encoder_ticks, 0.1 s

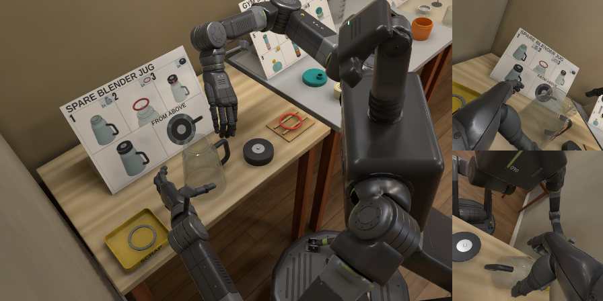R joints 108 49 -83 106 129 -78 -73, 414 -123 216, 21 11 -97, -60 80 -4, 94, tips 15 -8 124, 21 102 126, 4 102 125, -13 101 122, -27 99 105. L joints 54 44 -55 107 91 -30 46, 491 9 124, -24 -90 -37, -97 26 0, 96, tips 13 27 114, 21 -120 115, 4 -121 116, -12 -122 112, -28 -116 93. Torso joints 207. Base. Camera 233 613 940, 16 -65 -75, -99 -15 -8
3278,2610,1101,3249,3519,1159,1212,94,15,-8,124,21,102,126,4,102,125,-13,101,122,-27,99,105,2667,2550,1418,3266,3085,1704,2577,96,13,27,114,21,-120,115,4,-121,116,-12,-122,112,-28,-116,93,207,0,0,2048

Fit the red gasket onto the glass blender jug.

3282,2749,1103,3372,3522,1156,1219,96,15,-9,124,21,103,125,4,103,125,-13,103,122,-28,103,103,2668,2549,1418,3265,3085,1703,2578,96,15,27,114,21,-120,115,4,-121,116,-12,-122,112,-28,-118,92,206,0,0,2048
